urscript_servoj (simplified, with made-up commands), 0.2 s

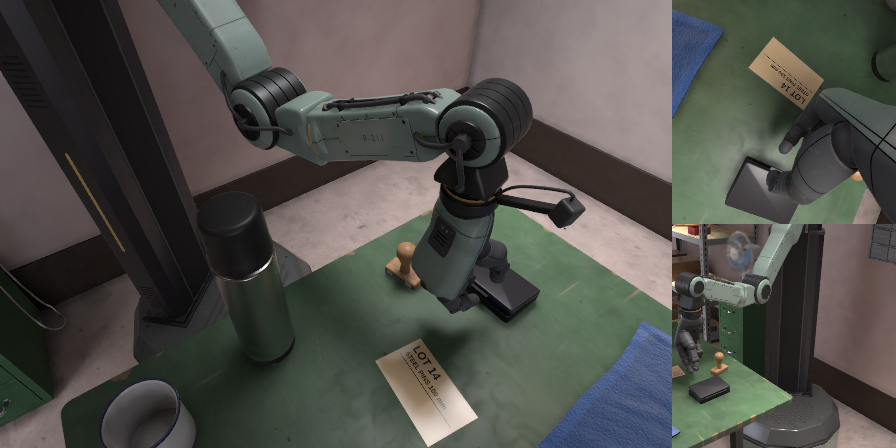R joints 30 37 74 0 -111 112, 654 -293 73, 48 37 -80, -62 -50 -60, 14, tips 20 33 148, 20 79 149, 8 52 89, -14 48 79. Torso joints 545. Camera 554 -683 550, -19 70 -69, 98 21 -6
servoj([0.5173, 0.6526, 1.2957, -0.0034, -1.9395, 1.9509])
rq_move(224)
set_thumb([0.020, 0.033, 0.148])
set_index([0.020, 0.079, 0.149])
set_middle([0.008, 0.052, 0.089])
set_ring([-0.014, 0.048, 0.079])
set_torso([0.545])

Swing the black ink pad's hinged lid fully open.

servoj([0.5558, 0.5983, 1.3252, 0.0968, -1.8920, 1.9636])
rq_move(241)
set_thumb([0.020, 0.039, 0.147])
set_index([0.021, 0.071, 0.148])
set_middle([0.008, 0.052, 0.086])
set_ring([-0.014, 0.048, 0.076])
